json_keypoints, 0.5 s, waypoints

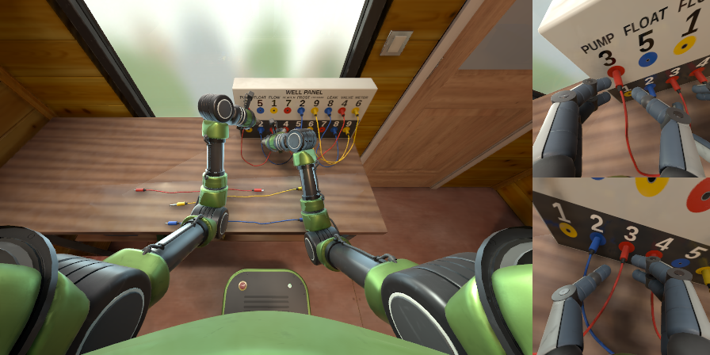R 695 -31 88, 84 8 -54, 25 -93 26, 29, tips 0 -23 146, 12 22 146, -12 23 146. L 710 80 182, 83 1 -55, -24 -89 -38, 28, tips 0 23 145, 12 -22 147, -12 -22 147. Base. Head 0 56. Camera 106 0 638, 55 0 -83, 0 -100 0
{"right": {"points": [594.3, -39.6, 152.0, 688.9, -7.9, 81.2, 701.1, -53.4, 93.8], "thumb": [0.0, -23.4, 145.7], "index": [11.5, 22.2, 146.4], "middle": [-11.5, 22.7, 146.5]}, "left": {"points": [610.0, 78.5, 248.6, 704.1, 58.1, 173.0, 715.8, 101.2, 191.3], "thumb": [0.0, 23.3, 145.5], "index": [11.5, -22.0, 146.9], "middle": [-11.5, -22.2, 147.1]}, "base": [0.0, 0.0, 0.000], "head": [0.001, 0.981]}

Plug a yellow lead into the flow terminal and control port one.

{"right": {"points": [486.3, -33.5, 222.1, 582.9, -28.3, 147.1, 583.4, -75.1, 160.3], "thumb": [0.0, -23.3, 145.8], "index": [11.5, 21.7, 146.8], "middle": [-11.5, 23.3, 146.7]}, "left": {"points": [524.6, 72.5, 252.6, 615.5, 87.9, 172.1, 610.2, 132.7, 189.1], "thumb": [0.0, 23.6, 145.7], "index": [11.5, -22.4, 146.1], "middle": [-11.5, -21.9, 147.0]}, "base": [0.2, 0.0, 0.000]}
